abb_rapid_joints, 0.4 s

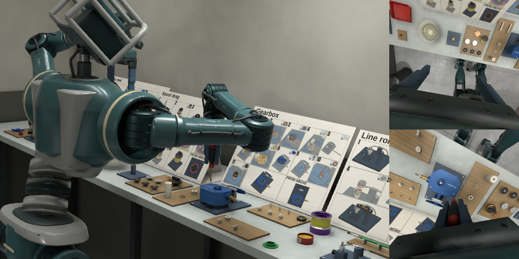R joints 86 26 -77 99 -92 101 34, 443 -70 938, 0 1 -100, -62 78 0, 20. L joints 144 62 -107 113 -54 108 -126, 330 276 1131, 0 0 -100, 0 -100 0, 110. Torso joints 330. Base. Camera -811 -1435 1416, 64 74 -20, 76 -64 5
T_ROB_R: MoveAbsJ [85.8,25.9,-77.5,99.5,-92.0,100.7,34.5], vmax, fine, tool0;
T_ROB_R: g_MoveTo 20.5;
T_ROB_L: MoveAbsJ [143.5,61.8,-106.5,113.4,-54.4,108.5,-126.1], vmax, fine, tool0;
T_ROB_L: g_MoveTo 110.0;
Set_torso [330.3];
Set_base [0.0,0.0,0.0];

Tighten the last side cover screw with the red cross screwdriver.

T_ROB_R: MoveAbsJ [86.3,25.9,-78.1,99.6,-91.8,100.5,-18.8], vmax, fine, tool0;
T_ROB_R: g_MoveTo 0.4;
